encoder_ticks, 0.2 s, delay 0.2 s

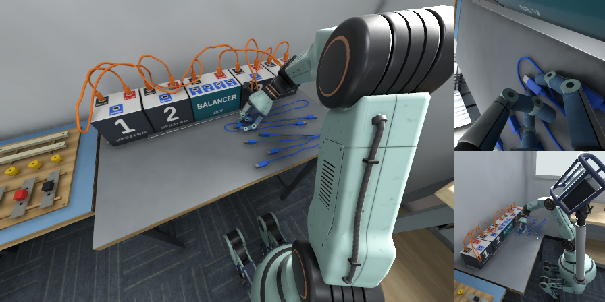R joints 28 17 94 48 82 49, 479 -50 20, 7 70 -71, -7 -71 -70, 28, tips 0 28 102, 17 9 146, -17 10 146. Torso joints 34. Base. Camera 87 180 448, 54 -24 -81, -41 -91 0
2365,2246,3118,2592,2981,2610,28,0,28,102,17,9,146,-17,10,146,34,0,0,2048

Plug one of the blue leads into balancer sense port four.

2364,2247,3118,2592,2980,2610,8,0,28,102,4,2,144,-4,2,144,34,0,0,2048
